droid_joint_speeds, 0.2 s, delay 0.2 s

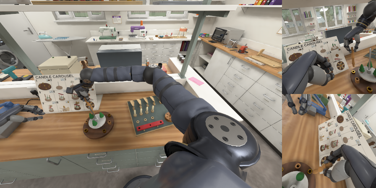R joints 85 27 -89 78 68 -56 33, 669 -70 192, -1 1 -100, 91 41 -1, 10, tips 15 32 124, 24 58 126, 6 56 125, -10 43 56, -22 42 51. L joints 64 32 -53 52 122 -61 -42, 685 153 211, -9 -62 -78, -69 60 -40, 5, tips 15 -37 125, 21 -57 126, 4 -57 126, -12 -57 122, -28 -60 109. Torso joints 782. Base. Head -41 43. Camera 113 -55 639, 55 -48 -68, -66 -75 0

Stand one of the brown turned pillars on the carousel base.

[-0.06, 0.03, -0.05, 0.52, -0.34, -0.13, 0.56, 1.00, 0.000, -0.008, 0.000, 0.000, 0.000, 0.000, 0.000, 0.000, 0.000, 0.000, 0.000, 0.000, 0.000, 0.000, 0.000, 0.00, -0.01, 0.00, 0.00, 0.00, 0.01, 0.00, 0.95, 0.000, 0.000, 0.000, 0.000, 0.000, 0.000, 0.000, 0.000, 0.000, 0.000, 0.000, 0.000, 0.000, 0.000, 0.000, 0.002, 0.000, 0.000, 0.00, 0.00, 0.00]
